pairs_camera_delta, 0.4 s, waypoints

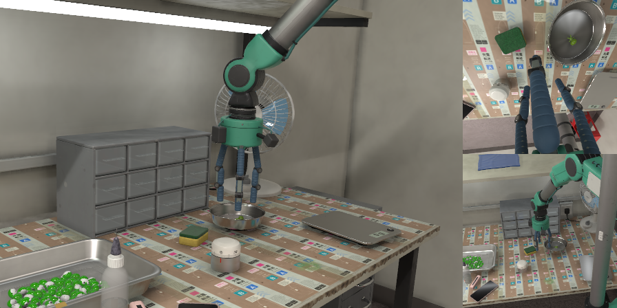R 14 110 1245, -5 98 20, -3 -20 98, 77. Camera 450, 5 -98 -19

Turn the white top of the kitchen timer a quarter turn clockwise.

position x=-12 y=+10 z=-98 rotation rx=+0.9 ry=-26.0 rz=-5.2 grip=+9
